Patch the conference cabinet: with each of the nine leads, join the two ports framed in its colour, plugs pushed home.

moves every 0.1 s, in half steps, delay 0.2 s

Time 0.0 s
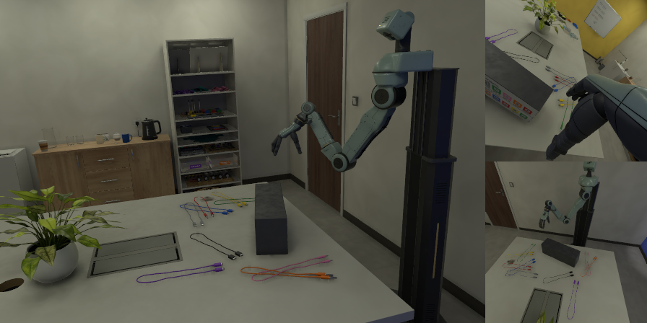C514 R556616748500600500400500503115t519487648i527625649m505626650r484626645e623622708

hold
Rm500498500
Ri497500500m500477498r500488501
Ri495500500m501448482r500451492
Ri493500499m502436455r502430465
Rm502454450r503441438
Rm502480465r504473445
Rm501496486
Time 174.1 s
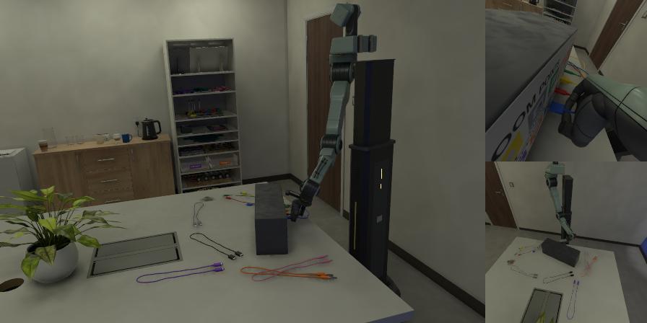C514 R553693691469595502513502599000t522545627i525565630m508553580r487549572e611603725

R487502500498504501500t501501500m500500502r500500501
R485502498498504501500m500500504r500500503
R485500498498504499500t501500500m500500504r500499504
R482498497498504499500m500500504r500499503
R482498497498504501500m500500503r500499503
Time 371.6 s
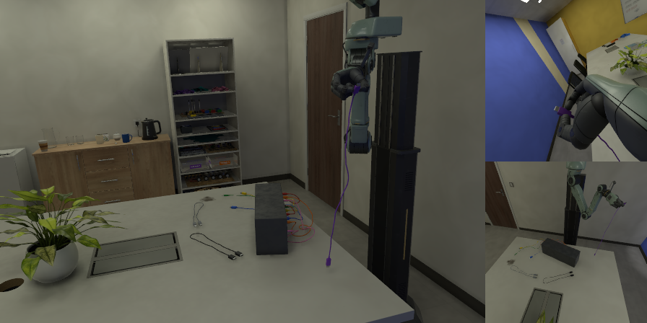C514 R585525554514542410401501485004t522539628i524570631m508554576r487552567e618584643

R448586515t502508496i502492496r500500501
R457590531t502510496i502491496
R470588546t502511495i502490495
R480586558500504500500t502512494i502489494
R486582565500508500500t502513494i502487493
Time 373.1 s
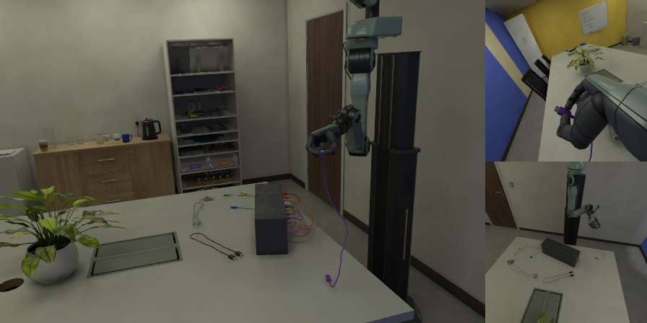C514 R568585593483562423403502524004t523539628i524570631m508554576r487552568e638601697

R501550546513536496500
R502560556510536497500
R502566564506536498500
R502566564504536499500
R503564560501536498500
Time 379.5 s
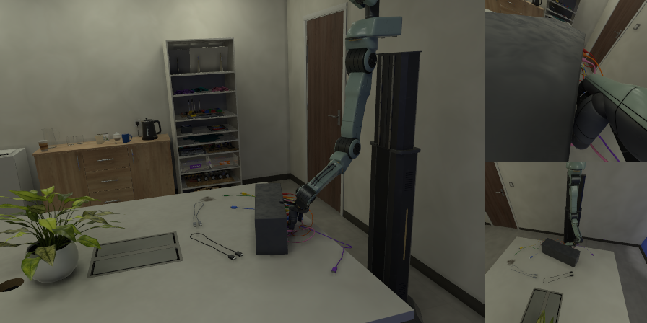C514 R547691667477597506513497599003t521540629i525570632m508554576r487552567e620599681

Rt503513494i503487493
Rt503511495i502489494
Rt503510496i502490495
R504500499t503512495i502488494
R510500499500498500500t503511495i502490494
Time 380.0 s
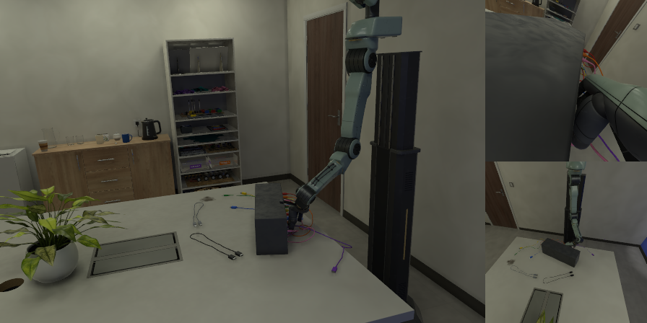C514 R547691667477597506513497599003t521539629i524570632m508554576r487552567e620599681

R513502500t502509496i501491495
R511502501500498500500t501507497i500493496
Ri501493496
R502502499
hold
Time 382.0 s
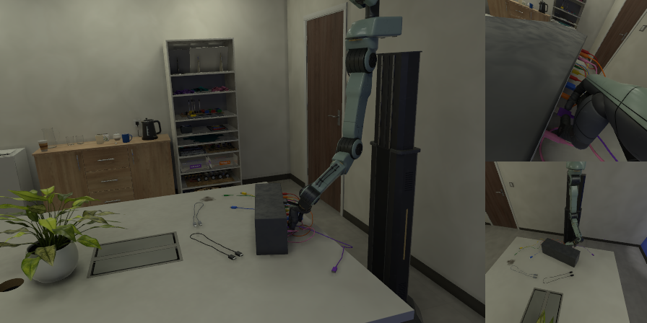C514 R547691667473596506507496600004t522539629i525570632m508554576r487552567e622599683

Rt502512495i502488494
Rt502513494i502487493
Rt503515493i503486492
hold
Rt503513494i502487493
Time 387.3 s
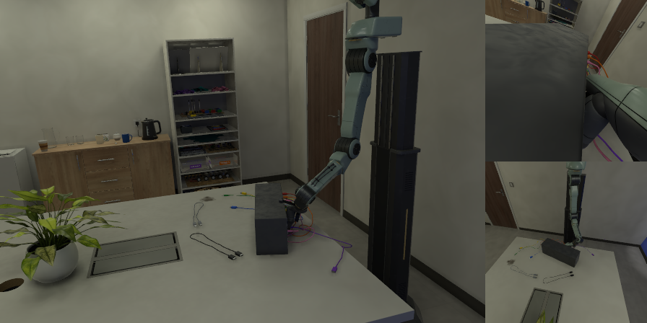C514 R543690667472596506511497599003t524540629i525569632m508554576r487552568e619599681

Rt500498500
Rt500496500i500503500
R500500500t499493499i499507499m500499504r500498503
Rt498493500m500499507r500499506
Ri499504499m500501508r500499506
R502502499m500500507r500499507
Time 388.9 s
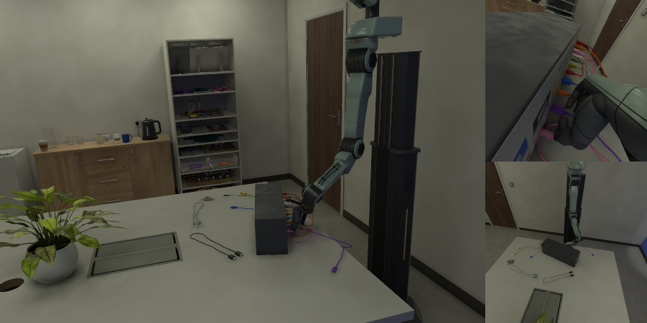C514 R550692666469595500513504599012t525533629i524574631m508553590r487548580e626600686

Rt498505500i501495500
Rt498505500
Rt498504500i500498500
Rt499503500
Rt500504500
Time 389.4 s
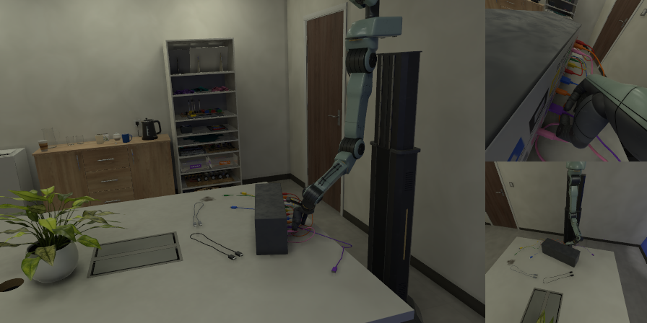C514 R551693666470595501513504599002t523539629i525569631m508553590r487548580e626600686

Rt500504500
Rt500502499i501497499
Rt500506496i501492496m500500497r500501497
Rt501511494i502488494m500499496r500500496
Rt500502501i500502501m500500501r500500501
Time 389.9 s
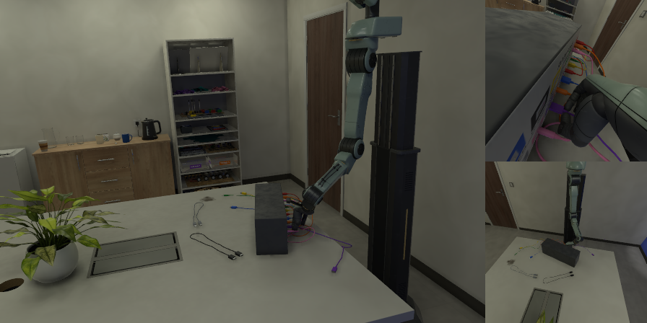C514 R551693666470595501513503599000t523544628i525565630m508553588r487549578e625600685

Ri499504502
Ri499504501
Rt500501500
R498500501
R496498501500502500500i500499500
R494498502498504501500
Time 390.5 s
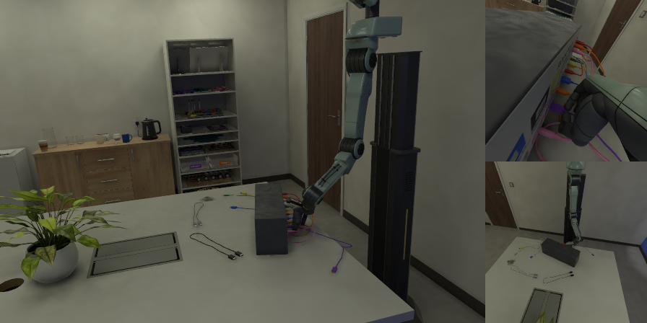C514 R551693666470595501513503599000t522545629i524569631m508553590r487548580e625600685

R492498500498504501500
R489498499
R489498499498504501500
R487498500498504501500
R485498500498504501500t503501500
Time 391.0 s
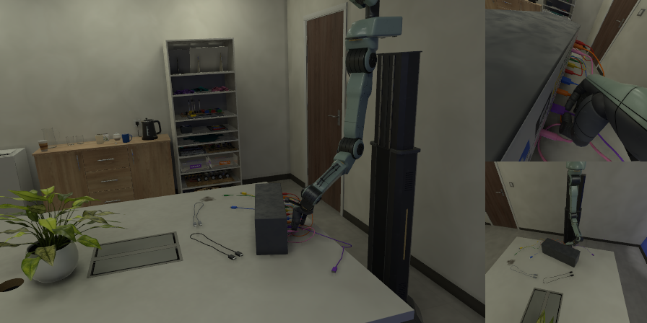C514 R550693666470595502517504599000t520545629i524568631m508553590r487548580e624600684

R483498499
R485498498500502500500i500499499
Rt505501499
Rt506501499
hold
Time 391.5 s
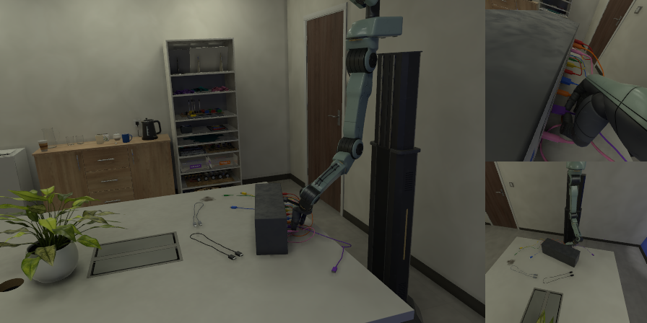C514 R549693666469595502519504598000t519545628i524569631m508553590r487548580e623599684

R487500498t507501501i501498500
Rt504502500i501497499m500500499r500500499
R483498499t503506498i501494497m500499496r500500497
Rt503509496i501492496r500500496
R483500499t504508496m500500496
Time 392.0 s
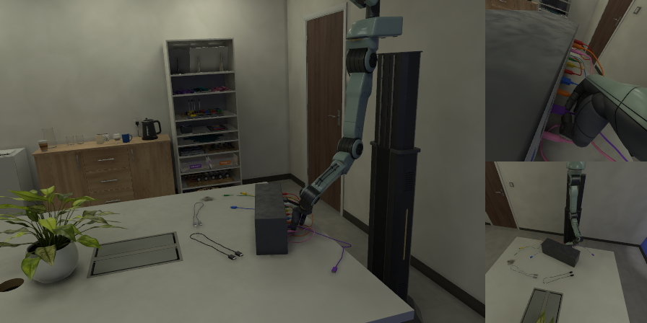C514 R549693666469595502519504598000t520545628i525568630m508553589r487548579e623599683

R485500498t504506497i501493497m500500496r500500497
R495498497t504505498i501494497m500500496r500500497
R506498498i501495498r500500497
R506500498498500499500t503502499i500498498m500500501r500500499
Rt502495500i500505500m500500503r500500504
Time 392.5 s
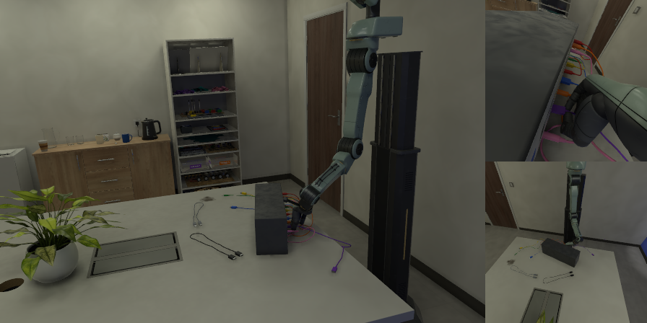C514 R549693666469595502519504598000t520546627i525567630m508552583r487548574e624600684

Rt501491501i499509501m500501505r500500506
Rt501491501i499509501m499502504r500500506
Rt500493501m499500504r500500503
Rt500496501
hold
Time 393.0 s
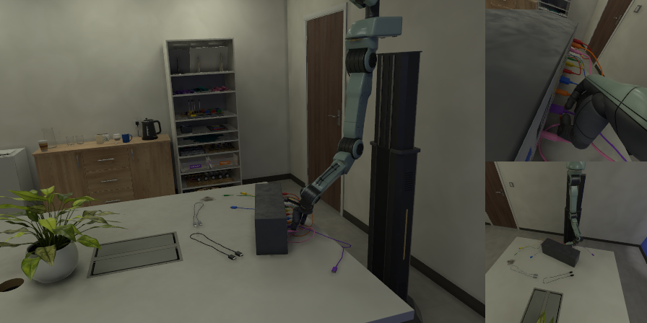C514 R550693666470595501519505598007t522539628i524575630m508553587r487548579e624600684

R499500498t500495502i499502501
R508492498i499503501
R516480497t500494501
R524460497502498499500t500497500
R526440496502496499500t500501500i500500499
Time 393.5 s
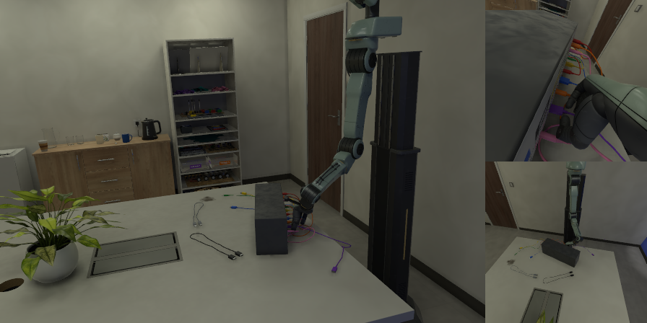C514 R551691666470595501519505598012t522534629i523578631m507552589r487548580e626600686

R513422496500494500500t500503500
R494410495500488500500i500499500
R477406494502484501500
R465404494502480501500
R454406493501478502500
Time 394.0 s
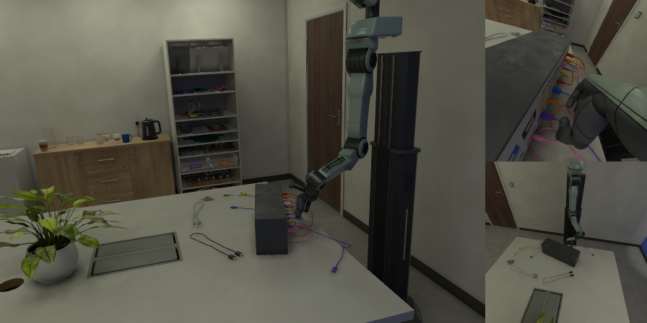C514 R553668665469595499510504599011t522535629i523578631m507552589r487548580e634601692

R448412494501474502500
R438416495503472503500
R432422495503470503500
R424430496501468504500
R417438495501468504500
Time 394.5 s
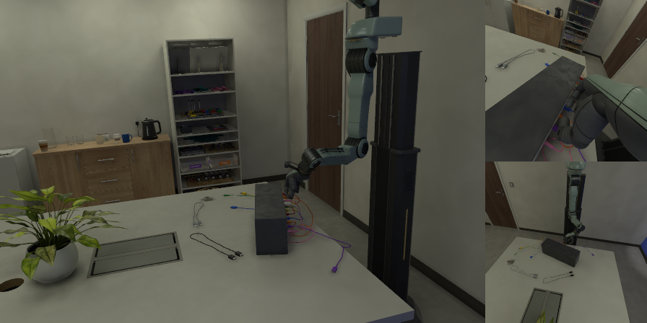C514 R538644663470595492485504599011t522535629i523578631m507552589r487548580e631601691

R412446497501470504500
R407454496501470504500
R403462496501470504500
R399470497499474504500
R398476499499476504500
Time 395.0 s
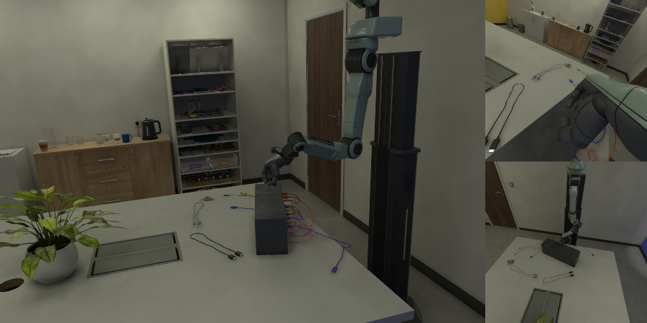C514 R513630661472594483456503590011t522535629i523578631m507552589r487548580e619599685

R398482499501476504500
R397488497501478504500
R395494498499482504500
R396498500499484504500
R398502499499486502500
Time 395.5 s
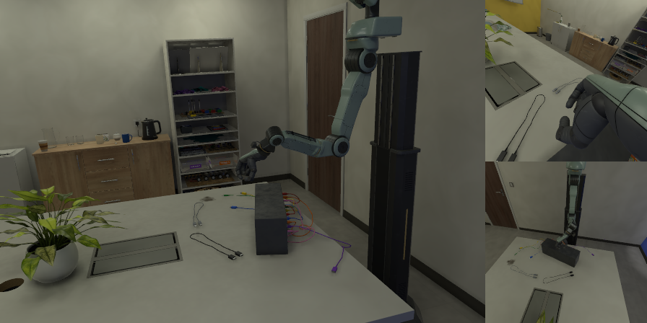C514 R488626660474594478439501579011t522535629i523578631m507552589r487548580e600593681

R408508498499490502500
R421510501499492502500
R444508500
R466506500499498502500
R485504498
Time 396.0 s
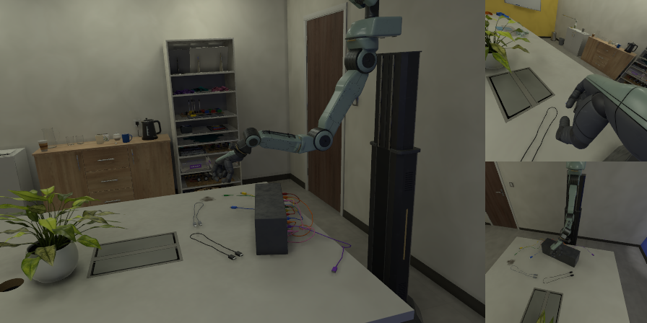C514 R463627660476594475431501572011t522535629i523578631m507552589r487548580e582584679

hold
hold
hold
hold
B501500496
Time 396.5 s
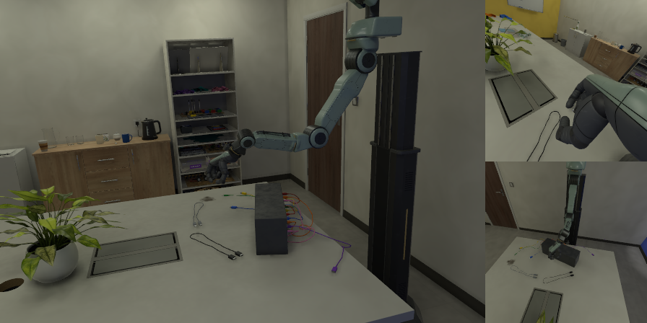C514 R460628660475593474430501572011t522535629i523578631m507552589r487548580e581583679

B502500488
B503500479
R499502502 B504500472
R499502504 B505500465
B507500457
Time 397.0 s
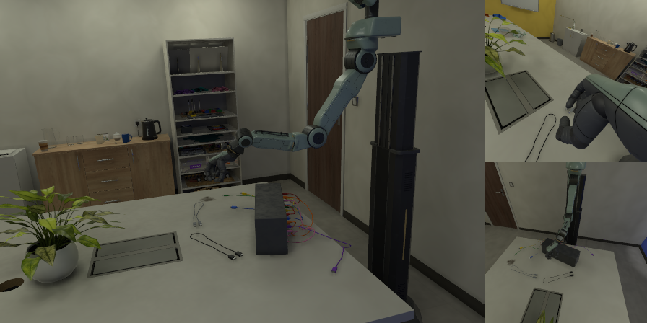C514 R456628671473593476434501575011t522535629i523578631m507552589r487548580e578583683

B508500451
B508500446
R499500502 B508500442
B509499439
B510499437
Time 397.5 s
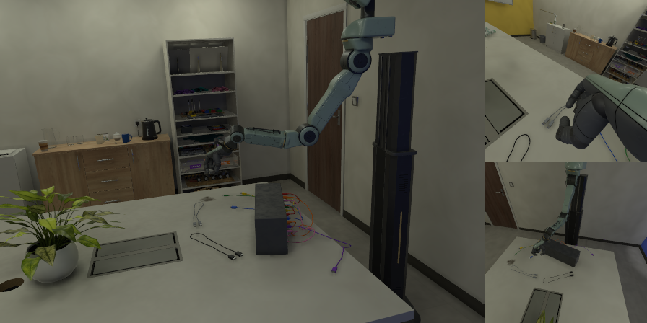C514 R450628710469593482450501587011t522535629i523578631m507552589r487548580e573583698

B510499435
R500500500 B510499435
B510499436
B510499438
B509499441
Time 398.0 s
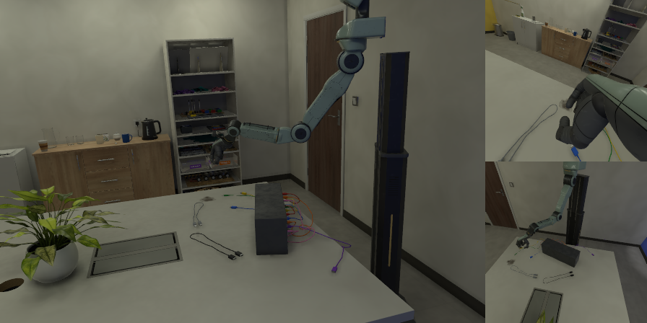C514 R455628765465593490476501597011t522535629i523578631m507552589r487548580e569583719

B509500445
B508500449
B507500454
B506500461
B505500468
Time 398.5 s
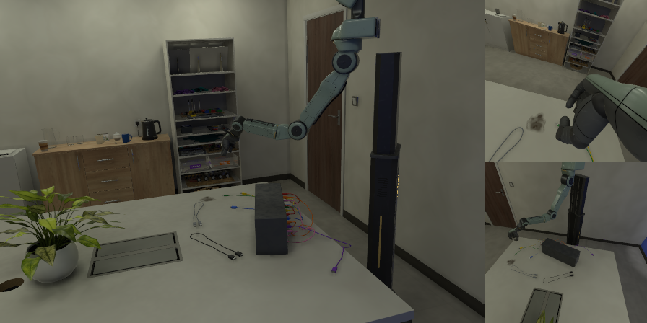C514 R466628801464593497494501600011t522535629i523578631m507552589r487548580e570583736

R499500498 B503500475
R499500496 B502500484
R498498494 B501500492
hold
hold
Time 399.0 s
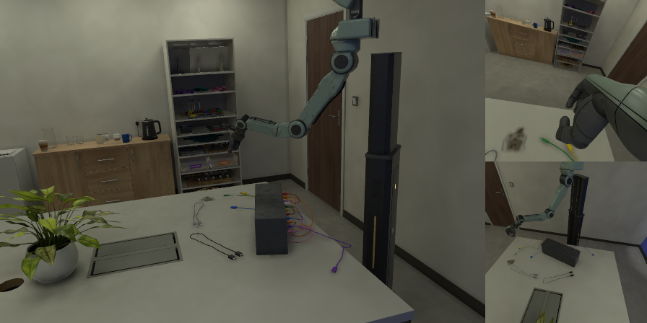C514 R473628815464593500502501600011t522535629i523578631m507552589r487548580e572583742

hold
R500502500
R500510500e500510500
R500520500e500520500
R500528500e500530500
R500534500e500536500
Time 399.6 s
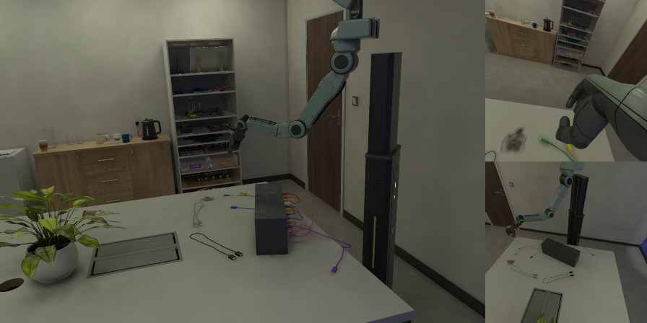C514 R473630815464593500502501600011t522535629i523578631m507552589r487548580e572585742

R500542500e500540500
R500550500e500540500
R500550500e500540500
R501542502e500540500
R501536502e500540500
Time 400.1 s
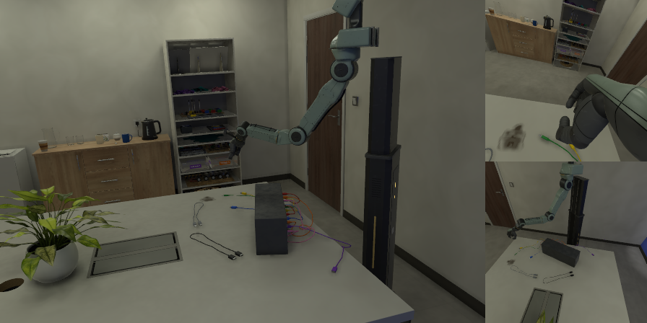C514 R473643815464593500502501600011t522535629i523578631m507552589r487548580e572596742

R500538500e500540500
R500538500e500540500
R500538500e500540500
R500536500e500540500
R500540500e500540500
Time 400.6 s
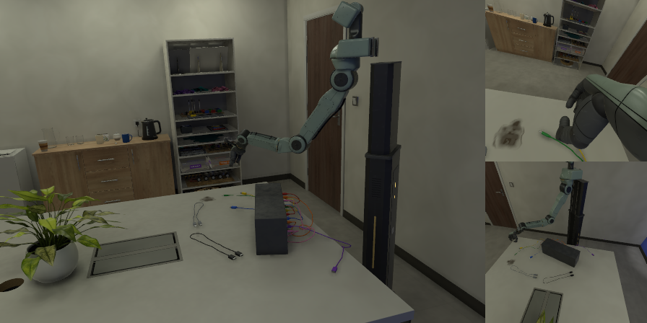C514 R473652815464593500502501600011t522535629i523578631m507552589r487548580e572607742

R500540500e500540500
R500540500e500540500
R500538500e500540500
R500540500e500540500
R500540500e500540500
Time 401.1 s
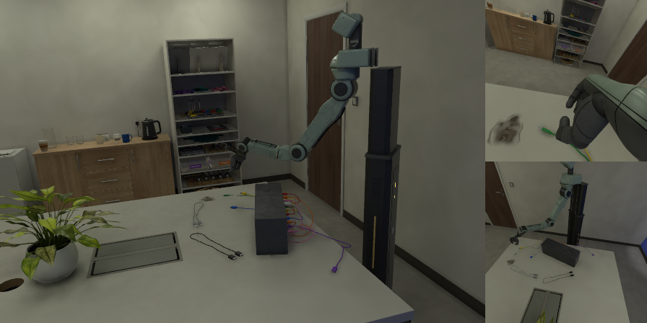C514 R473665815464593500502501600011t522535629i523578631m507552589r487548580e572618742

R500540500e500540500
R500540500e500540500
R500538500e500540500
R500538500e500540500
R500538500e500540500
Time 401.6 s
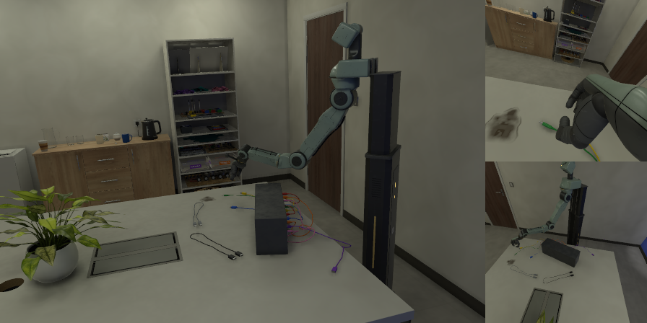C514 R473676815464593500502501600011t522535629i523578631m507552589r487548580e572629742

R500540500e500540500
R500538500e500540500
R500536500e500540500
R500532500e500540500
R500524500e500534500
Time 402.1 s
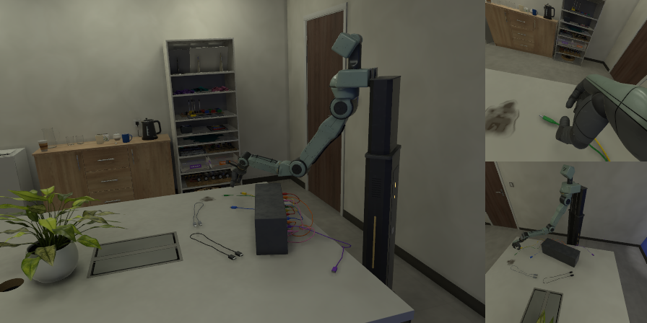C514 R473686815464593500502501600011t522535629i523578631m507552589r487548580e572640742

R500512500e500520500
R502504499
hold
hold
R500502500
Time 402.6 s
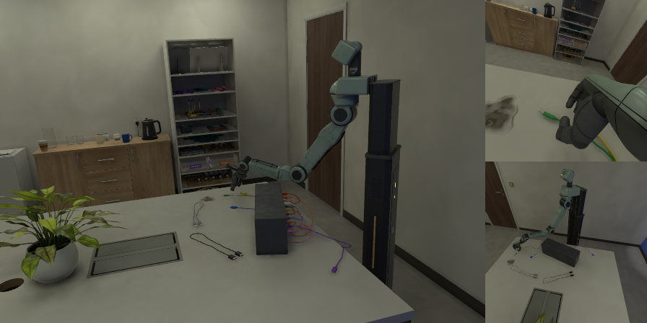C514 R473690815464593500502501600011t522535629i523578631m507552589r487548580e572645742

hold
R498502501
R492506500
R482510501
R470518503500502500500
R463528503500504500500
R470536503500504500500
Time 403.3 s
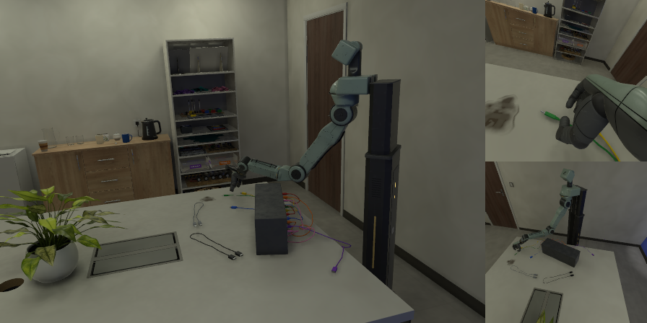C514 R469693816464593500503501600011t522535629i523578631m507552589r487548580e568643744

R482538501
R494530502
R498518501
hold
R502502499
